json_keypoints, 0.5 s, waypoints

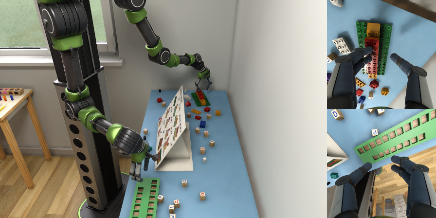R 358 -266 907, 0 0 -100, 0 -100 0, 43, tips 0 -31 145, 12 30 147, -12 30 147. L 319 718 809, -1 0 -100, 85 52 -1, 41, tips 0 29 145, 12 -28 147, -12 -28 147. Base. Camera 783 -926 1693, -37 77 -53, 91 41 -3
{"right": {"points": [358.1, -265.8, 1026.7, 358.3, -233.9, 906.8, 358.6, -297.2, 906.7], "thumb": [0.0, -30.8, 145.5], "index": [11.5, 29.6, 146.8], "middle": [-11.5, 29.6, 146.7]}, "left": {"points": [320.5, 718.5, 929.4, 345.2, 734.3, 809.2, 293.4, 702.6, 809.7], "thumb": [0.0, 29.4, 145.5], "index": [11.5, -28.4, 146.8], "middle": [-11.5, -28.4, 147.0]}, "base": [0.0, 0.0, 0.000]}

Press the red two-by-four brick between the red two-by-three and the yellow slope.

{"right": {"points": [357.6, -267.4, 1026.6, 357.7, -235.0, 906.7, 358.0, -299.2, 906.5], "thumb": [0.0, -31.1, 145.5], "index": [11.5, 30.5, 147.0], "middle": [-11.5, 30.5, 147.0]}, "left": {"points": [322.5, 718.2, 904.8, 347.7, 734.3, 784.7, 295.8, 702.6, 784.9], "thumb": [0.0, 30.0, 145.5], "index": [11.5, -28.5, 146.8]}}
